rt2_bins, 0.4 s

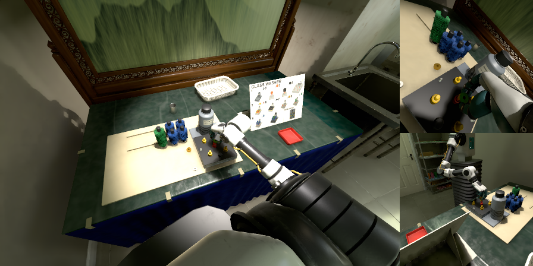R 431 -378 117, -1 0 -100, 100 10 -1, 19, tips 14 29 124, 24 64 126, 6 63 125, -10 42 57, -21 41 51. Base. Head -32 49. Camera 63 -46 745, 55 -34 -76, -52 -85 0

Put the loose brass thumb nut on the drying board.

0 137 194 128 128 129 158 244 128 128 128 128 128 128 128 128 128 128 129 127 128 128 128 128 128 128 128 128
